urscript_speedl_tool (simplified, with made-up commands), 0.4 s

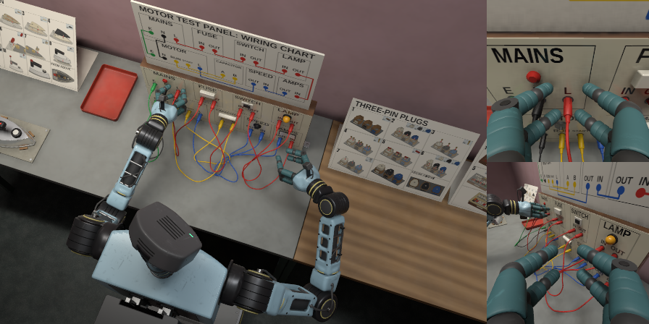R 162 1411 607, -58 29 77, 80 0 60, 23, tips 18 -20 131, 19 19 131, -19 19 131, -19 -19 131. L -199 1485 879, 29 30 91, 95 1 -31, 36, tips 19 26 131, 19 -26 131, -19 -16 127, -19 17 127. Base. Camera 1682, 2 92 39, 100 -2 0

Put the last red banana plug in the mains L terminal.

right: speedl(in_tool([0.000, 0.001, -0.001, 0.00, 0.00, 0.00]), a=5)
right: rq_move(203)
right: set_thumb([0.000, 0.000, 0.000])
right: set_index([0.000, 0.000, 0.000])
right: set_middle([0.000, 0.000, 0.000])
right: set_ring([0.000, 0.000, 0.000])
left: speedl(in_tool([0.015, 0.003, -0.122, -0.31, 0.00, 0.10]), a=5)
left: rq_move(174)
left: set_thumb([0.000, 0.000, 0.000])
left: set_index([0.000, 0.000, 0.000])
left: set_middle([0.000, -0.013, 0.006])
left: set_ring([0.000, 0.013, 0.006])
set_base([0.000, 0.000, 0.000])
